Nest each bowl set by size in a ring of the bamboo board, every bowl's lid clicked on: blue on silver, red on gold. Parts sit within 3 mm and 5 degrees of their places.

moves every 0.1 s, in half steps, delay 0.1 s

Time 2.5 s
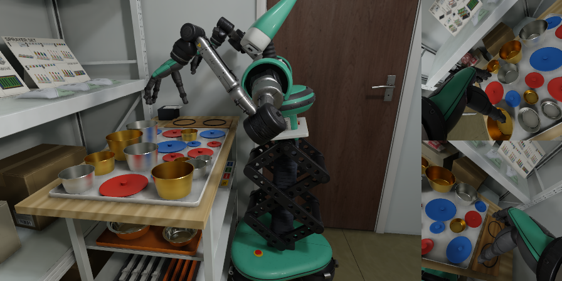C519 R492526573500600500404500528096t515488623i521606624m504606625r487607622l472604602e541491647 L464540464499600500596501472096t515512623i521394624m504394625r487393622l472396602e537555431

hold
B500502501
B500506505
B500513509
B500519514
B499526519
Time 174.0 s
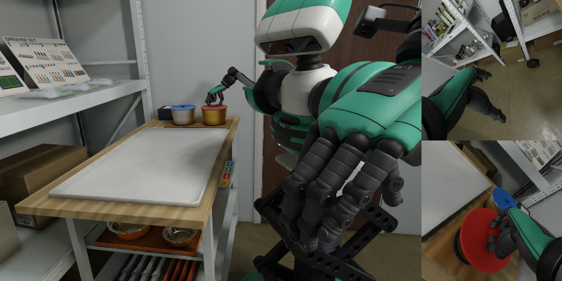C519 R502580623492600500400492502006t515532607i519561609m507545563r490543556l478542551e568560556 L530540305499600499596501529096t515512623i521394624m504394625r487393622l472396602e609555316

hold
R499494498
R502494499
hold
hold
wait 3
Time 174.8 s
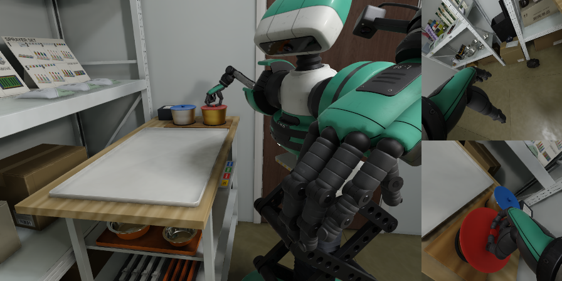C519 R502580622496600500400496502006t516532607i519561609m507545563r490543556l478542551e567559557 L530540305499600499596501529096t515512623i521394624m504394625r487393622l472396602e609555316

hold
R501492497
R501496497t503517491i502483488
R501502497t501506497i500493496
R500508500t500499500i499500500
R500506500t500499500i500502500
Rt500498500i500502500
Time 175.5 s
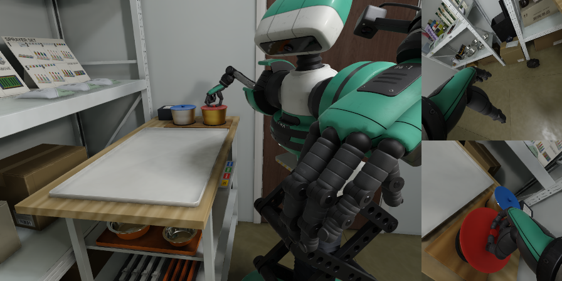C519 R502580622495600501400495502007t516531607i519561609m507545563r490543556l478542551e567559557 L530540304499600500596501529096t515512623i521394624m504394625r487393622l472396602e609555316

Rt500497500i500503500
R500502500t500493501i499507500m500500502r500499501l500499501
R500492500t501493500i499509500m500499506r500499502e494500502
R500476500t501493500i498507499m500498507r500498506l501498505e491494504
R500454500t501498499i499501499m500499507r500499504l501499504
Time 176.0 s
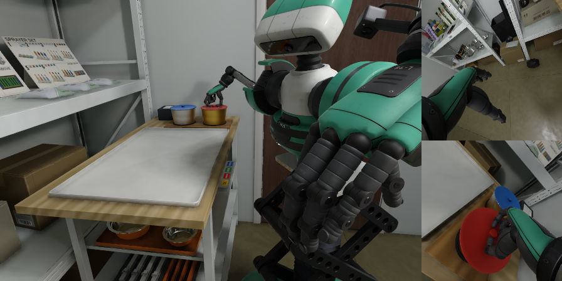C519 R502579622496600500400496502018t516524607i518569608m507544567r490542557l478541552e566558557 L530540305499600500596501529096t515512623i521394624m504394625r487393622l472396602e610554316

R502442499t501502500m500500505r500499507
R502446499t501504500i500498500m500500504r500499505l500500502
R500460500r500499503
R501478502i500499500r500500501l500500502
Rr500500501
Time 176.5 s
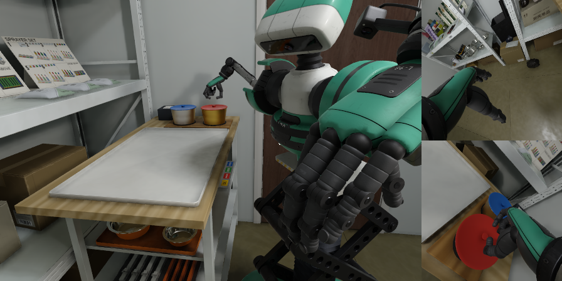C519 R502568622496600500400496502015t517526607i517569608m507543574r490540565l478540557e565553559 L530540304499600500596501529096t515512623i521394624m504394625r487393622l472396602e610554316

Rl500500502
hold
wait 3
R498502501
hold
hold
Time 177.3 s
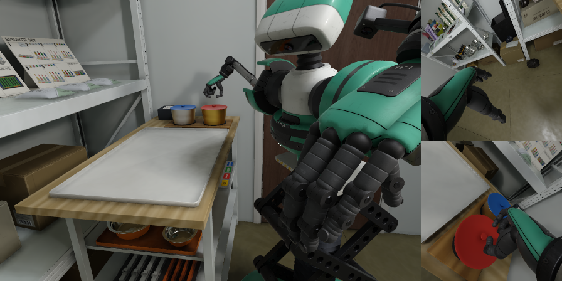C519 R502568622496600500400496502014t517526607i517568608m507543574r490540566l478540559e565553559 L530540305499600500596501529096t515512623i521394624m504394625r487393622l472396602e610554316

hold
R500478500t499494500i499506500
R502456499t498488501i498511501
R504428499t498487505i498512505
R511412498
R523408494
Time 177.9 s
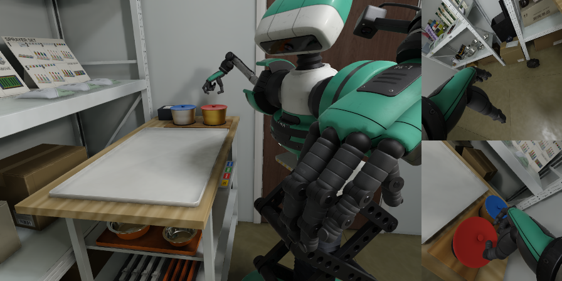C519 R503557622495600500400495502033t516514610i515580611m507543574r490540566l478540559e562547560 L530540305499600499596501529096t515512623i521394624m504394625r487393622l472396602e610554316

R536420492
R543446492501500497500
R540472492
R525492495
R509498499
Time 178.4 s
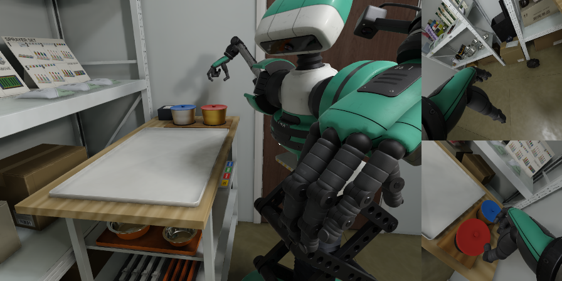C519 R512543620496600501400496502036t515512612i515582613m507543574r490540566l478540559e564542560 L530540304499600500596501529096t515512623i521394624m504394625r487393622l472396602e610554316

hold
hold
hold
hold
hold
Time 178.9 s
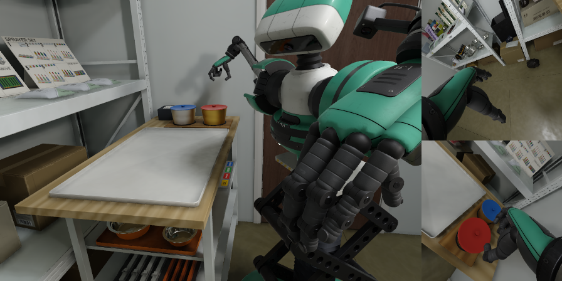C519 R512543620497600501400497502036t515512612i515582613m507543574r490540566l478540559e564542560 L530540305499600500596501529096t515512623i521394624m504394625r487393622l472396602e610554316

hold
hold
hold
hold
hold
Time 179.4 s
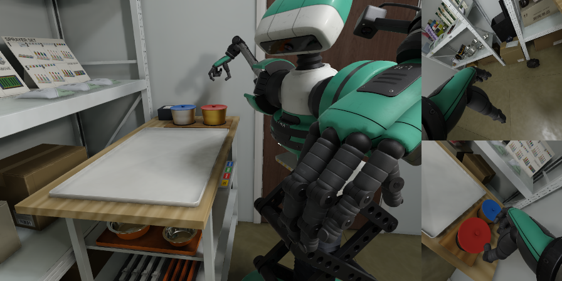C519 R512543620497600501400497502036t515512612i515582613m507543574r490540566l478540559e564542560 L530540305499600500596501529096t515512623i521394624m504394625r487393622l472396602e610554316

done
